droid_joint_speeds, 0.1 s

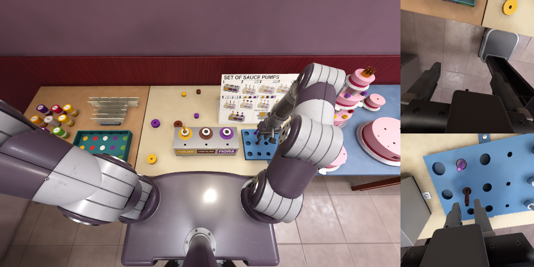R joints 23 38 35 91 -1 16 -23, 396 -333 107, -1 0 -100, 1 -100 0, 26. L joints 71 -10 28 127 0 35 -71, 139 415 318, 0 0 -100, 1 -100 0, 94. Torso joints 843. Base. Head 0 62. Camera 5 0 880, 47 0 -88, 0 -100 0

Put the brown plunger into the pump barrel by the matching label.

[0.00, 0.31, 0.05, -0.21, -0.01, -0.15, 0.01, 0.73, 0.01, 0.00, 0.00, 0.00, 0.00, 0.00, -0.01, 0.00, 0.000, 0.000, 0.000, 0.00, 0.00, 0.00]
